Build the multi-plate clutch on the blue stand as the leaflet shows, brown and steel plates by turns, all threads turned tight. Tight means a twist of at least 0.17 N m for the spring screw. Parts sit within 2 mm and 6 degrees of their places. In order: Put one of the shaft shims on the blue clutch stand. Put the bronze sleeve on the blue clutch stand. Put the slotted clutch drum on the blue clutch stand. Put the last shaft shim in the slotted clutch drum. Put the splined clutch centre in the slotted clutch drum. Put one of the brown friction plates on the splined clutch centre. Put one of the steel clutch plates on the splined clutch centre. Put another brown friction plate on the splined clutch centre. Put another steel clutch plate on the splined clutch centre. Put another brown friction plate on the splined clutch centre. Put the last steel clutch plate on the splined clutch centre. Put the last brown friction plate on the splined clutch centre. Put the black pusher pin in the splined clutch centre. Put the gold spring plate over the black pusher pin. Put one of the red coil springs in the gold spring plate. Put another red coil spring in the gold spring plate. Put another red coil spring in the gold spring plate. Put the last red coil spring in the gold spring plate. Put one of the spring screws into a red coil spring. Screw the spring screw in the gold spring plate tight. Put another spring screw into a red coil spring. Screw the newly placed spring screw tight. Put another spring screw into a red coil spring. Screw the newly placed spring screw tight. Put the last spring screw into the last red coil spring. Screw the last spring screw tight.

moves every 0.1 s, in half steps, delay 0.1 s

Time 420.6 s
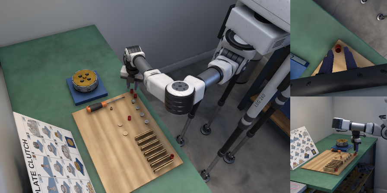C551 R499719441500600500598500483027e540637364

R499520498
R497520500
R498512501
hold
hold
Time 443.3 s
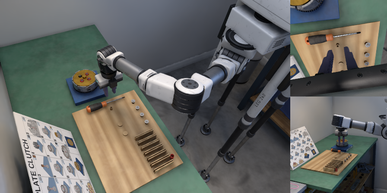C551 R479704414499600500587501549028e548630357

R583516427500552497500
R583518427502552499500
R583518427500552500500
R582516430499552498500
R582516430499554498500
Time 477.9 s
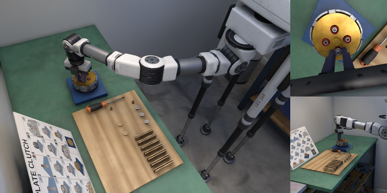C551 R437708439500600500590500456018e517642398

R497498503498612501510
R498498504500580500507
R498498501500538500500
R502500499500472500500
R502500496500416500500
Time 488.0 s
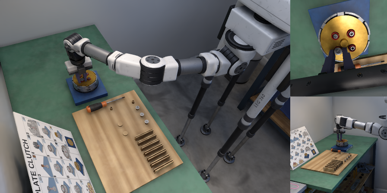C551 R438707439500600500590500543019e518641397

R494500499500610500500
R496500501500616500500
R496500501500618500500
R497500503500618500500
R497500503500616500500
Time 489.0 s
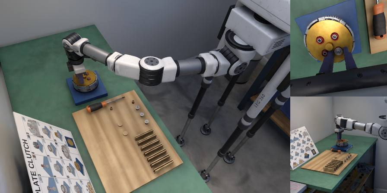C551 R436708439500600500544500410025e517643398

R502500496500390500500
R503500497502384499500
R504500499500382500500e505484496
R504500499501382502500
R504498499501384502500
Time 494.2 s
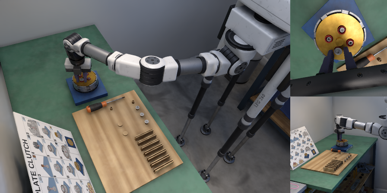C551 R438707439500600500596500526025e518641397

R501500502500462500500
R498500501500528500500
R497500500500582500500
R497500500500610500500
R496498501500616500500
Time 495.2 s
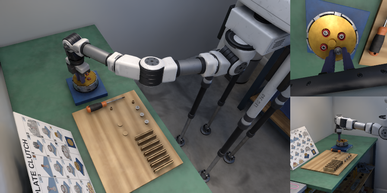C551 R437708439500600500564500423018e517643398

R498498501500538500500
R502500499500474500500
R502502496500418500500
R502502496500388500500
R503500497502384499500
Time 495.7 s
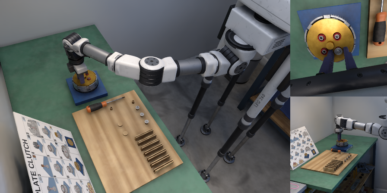C551 R437708439500600500572500431025e517643398

R506500498502384499500
R506500498500384500500
R504500499500384500500
R504498502500390500474e500488500
R503500500500420500500
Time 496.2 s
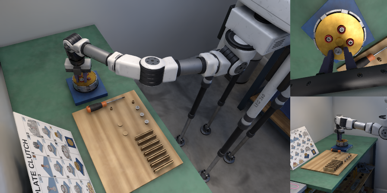C551 R438708439500600500596500526025e518641397

R501500502500454500500
R501502502501480502500
hold
R500500500500500500500
hold
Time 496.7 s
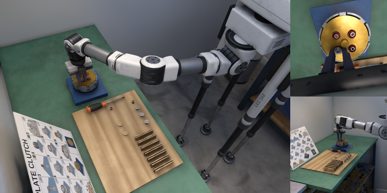C551 R438707439500600500584500554018e518640397

hold
hold
R497500500500546500500
R497500500500592500500
R496500501500616500500
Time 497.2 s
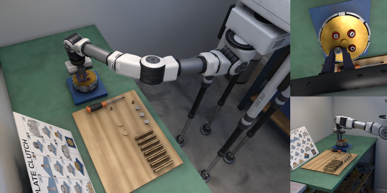C551 R438708439500600500593500536018e518641397

R496500501500616500500
R496500501500616500500
R497500503500616500500
R497500503498616501500
R498500504498612501510
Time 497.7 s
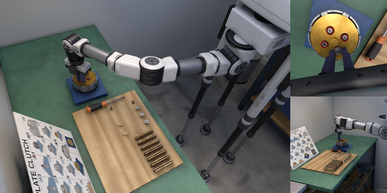C551 R437708439500600500579500438018e517643398

R498500504500582500507
R500500503499538498500
R500500497500472500500
R502500496500416500500
R503500495500388500500
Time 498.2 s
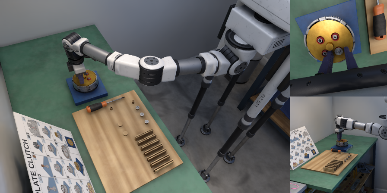C551 R437708439500600500557500418025e517643398

R503500497500384500500
R503500497501384502500
R504498499501384502500
R506498501502384499500
R504500502502390499474
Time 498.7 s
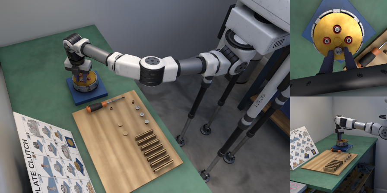C551 R438707439500600500600500506025e518641397

R503502500500420500500
R503502500500462500500
R500500500500526500500
R497500500500582500500
R494500499500612500500
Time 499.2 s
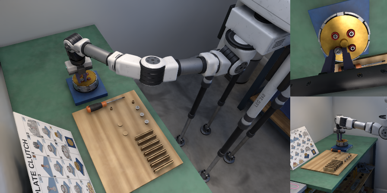C551 R438708439500600500593500536018e518641397

R496500501500616500500
R496500501500616500500
R497500503500616500500
R497498503498618501500
R497498503498612501510
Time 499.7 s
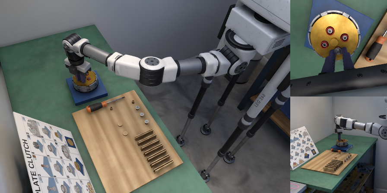C551 R437708439500600500579500438018e518643398

R497500503499580498507
R498500501499536498500
R502500499500472500500
R502500496501418502500
R502500496501390502500
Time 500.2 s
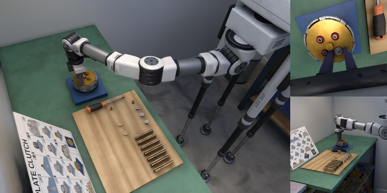C551 R437708439500600500550500413025e517643399

R503500497500384500500
R504500499500384500500
R504500499502384499500
R504500499502384499500
R506500501500388500474
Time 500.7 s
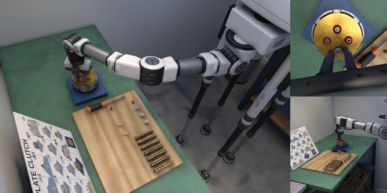C551 R437708439500600500600500506025e518642397

R504500502500418500500e503486497
R503500500500462500500
R500500500500528500500
R497500500500584500500
R494500499500612500500
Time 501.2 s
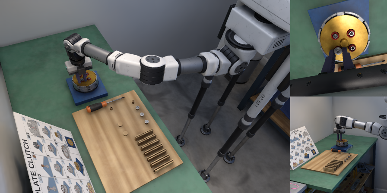C551 R438708439500600500594500535018e518640397

R496500501500616500500
R496498501500616500500
R497498503500616500500
R495498504500616500500
R498498504500610500510
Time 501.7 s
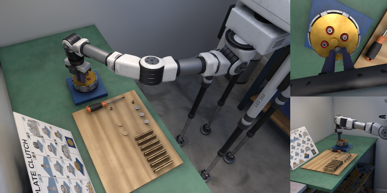C551 R437708439500600500578500438018e517642398

R498498504500580500507
R500498503500538500500
R502498499500474500500
R502500496500418500500
R503502495501388502500
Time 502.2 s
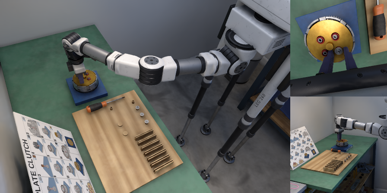C551 R437707439500600500557500418025e517642398

R503502497501384502500
R503500497500384500500
R504500499502384499500
R506500501500384500500
R504500499500388500474
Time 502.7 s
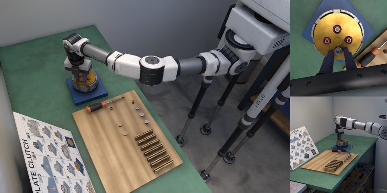C551 R437707439500600500600500496025e518641397

R504500502500420500500
R501500502500454500500
R501500502500482500500
hold
hold
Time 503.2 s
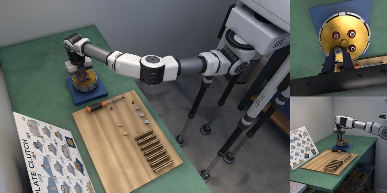C551 R438708439500600500584500554018e518640397

hold
hold
R497500500500538500500
R497500500500578500500
R497500500500596500500
R497500500500598500500
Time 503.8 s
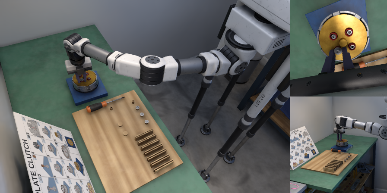C551 R438708439500600500598500522018e518641397

R496500501500598500500
R497500503500598500500
R497500503500598500500
R497500503500598500500
R498498504500598500500
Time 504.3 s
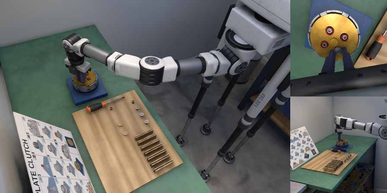C551 R437708439500600500585500447018e518642398

R498498504500592500500
R500498503500560500500
hold
R500498500500504500500
hold
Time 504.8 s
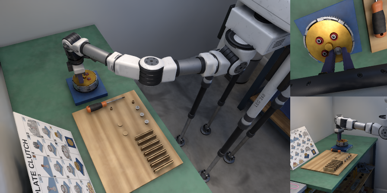C551 R436708439500600500538500408018e517643398

hold
hold
hold
hold
hold
hold
R500498500500500500510
R500498500500500500507
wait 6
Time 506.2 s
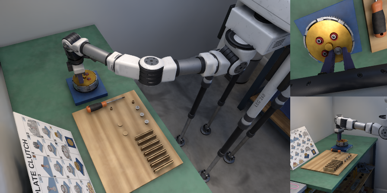C551 R436707440500600500538500408025e517643399

R502500499500474500500
R503500497500430500500
R503500497500398500500
R503500497500386500500
R503500497501384502500
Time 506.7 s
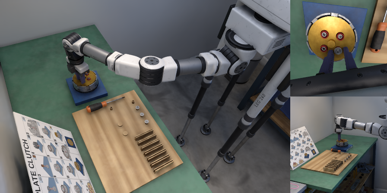C551 R437707439500600500585500447025e517642398

R505500496501384502500
R506500498502384499500
R506500501502384499500
R504500502500402500474
R501500502500438500500
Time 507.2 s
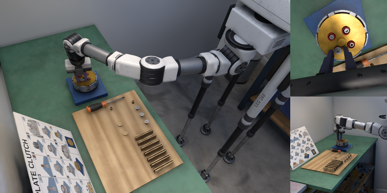C551 R438707439500600500593500536025e518641397

R500500500500490500500
R497500500500546500500
R497500500500584500500
R497500500500598500500
R496500501500598500500
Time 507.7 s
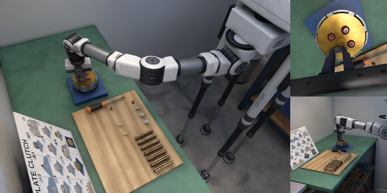C551 R438707439500600500599500514018e518641397

R497500503500598500500
R497500503500598500500
R497500503500598500500
R497500503499598498500
R498500504497598500500
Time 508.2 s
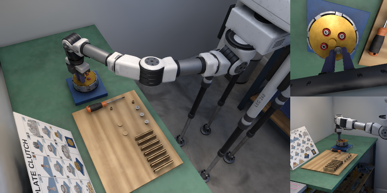C551 R437707439500600500568500427018e517643398

R500500503500578500500
R501500502500540500500
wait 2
R500500500500500500510
R500500500500500500507
hold
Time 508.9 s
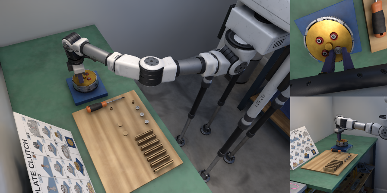C551 R436707439500600500539500408018e517643398

hold
hold
hold
R500500500500492500500
R502500499500454500500
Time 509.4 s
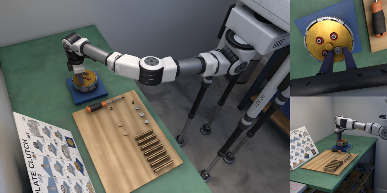C551 R436707439500600500539500408025e517643398

R503500497500412500500
R503500495500390500500
R503500497500384500500
R503500497500384500500
R504500499501384502500
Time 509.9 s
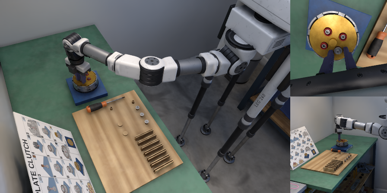C551 R437707439500600499594500466025e518642398

R504500499501384502500
R506500501503388500474
R504500502502420499500
R500500500500462500500
R497500500500520500500
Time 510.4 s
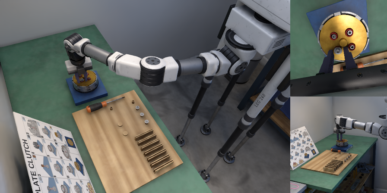C551 R438707439500600500587500549020e518641397

R497500500500568500500
R497500500500592500500
R497500500498598501500
R497500500498598501500
R496500501500598500500
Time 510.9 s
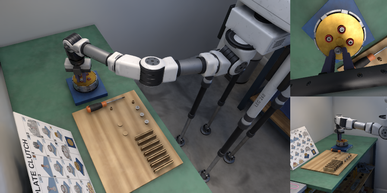C551 R437707439500600500599500488018e518642397

R497500503499598498500
R497500503499600498500
R498500504500600500500
R500500503500592500500
R501500502500560500500
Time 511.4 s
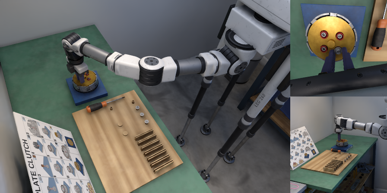C551 R436707439500600500555500416019e517643398

hold
R502498499500506500500
hold
hold
R500498500500500500510
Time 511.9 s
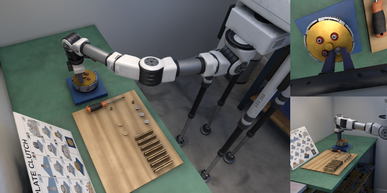C551 R436707440500600500539500408018e517643398

R500498500500500500507
hold
hold
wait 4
R502502499500492500500
R502502499500454500500
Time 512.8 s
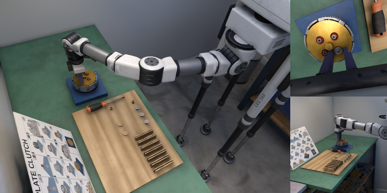C551 R436707439500600500539500408025e517643398

R502500496500412500500
R503500497500390500500
R503500497502384499500
R504500499502384499500
R503500497500384500500
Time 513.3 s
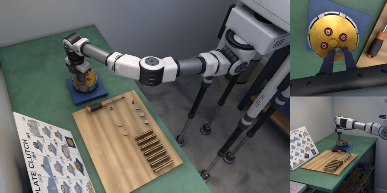C551 R437707439500600500590500456025e518642398

R504500499500384500500e503484497
R506500501500388500474
R503500500500418500500
R501500502500462500500
R498500501500526500500
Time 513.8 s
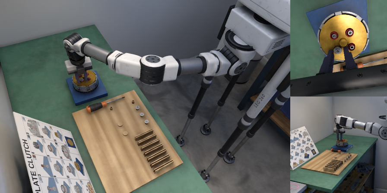C551 R438707439500600500588500547025e518640397

R497500500500578500500
R497500500500604500500
R496500501500608500500
R497500503500610500500
R498500504500610500500
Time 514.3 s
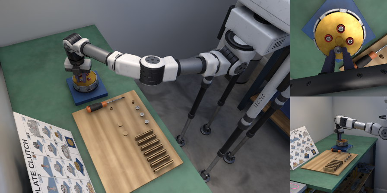C551 R437707439500600500598500481019e518641398

R498500501500610500500
R498500501499604498500
R498500501499568498500
R500500500500528500500
hold
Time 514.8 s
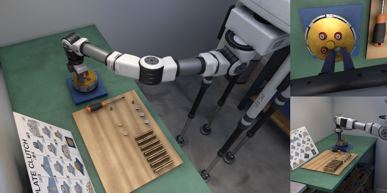C551 R437707439500600500556500417019e517643399

hold
R502500499500500500510
R500500500500500500507
hold
R500500500
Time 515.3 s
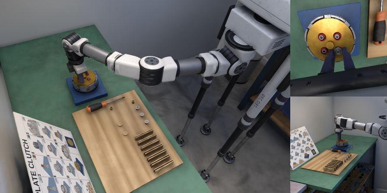C551 R437707439500600500556500417028e517643398

R502496499500500500503
R513484494
R531472490
R562476478
R590488468
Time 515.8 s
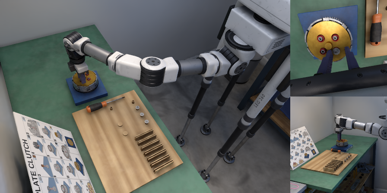C551 R439704438500600500556500417031e519640395

R605502464
R607514464
R606524465499498498500
R605530464
R605532464
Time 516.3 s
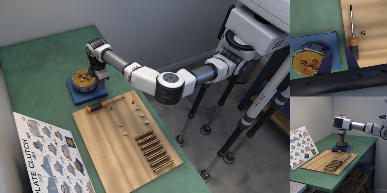C551 R467706429499600499556500417031e536636367

R605532464
R606532465502498499500
R603530465
R603526465
R600522468500500497500
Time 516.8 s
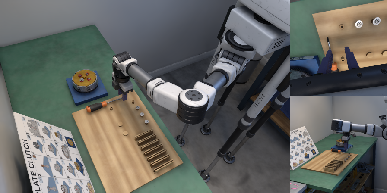C551 R493714420499600500557501418031e555636352

R579522474
R553522483
R526516491
hold
hold
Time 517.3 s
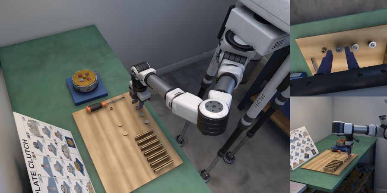C551 R508719414500600500557500418031e564637346

hold
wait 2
R499502498
hold
R500502500
hold
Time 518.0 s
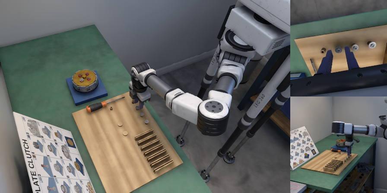C551 R508719414500600500557500418031e564637347

hold
R500510500500498500500
R500520503
R500526503
R500522500
R500514500
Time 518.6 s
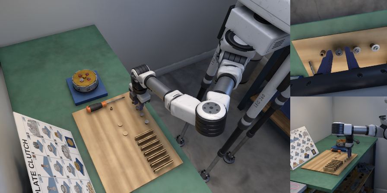C551 R508724415500600500558500418031e563639347

hold
hold
R500500500500500500468
hold
hold
hold
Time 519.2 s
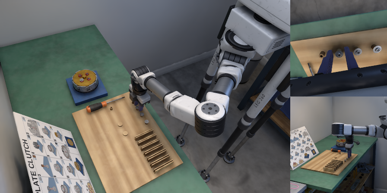C551 R508724415500600500558500418019e563640347

hold
hold
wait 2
R500478500
R496458501500498500500
R471450516500492500500
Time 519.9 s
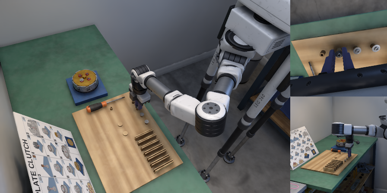C551 R508720415500600500558500419018e563638347

R441456532500484500500
R419464546500478500500
R411470549500476500500
R411470549500474500500
R412468551501474502500
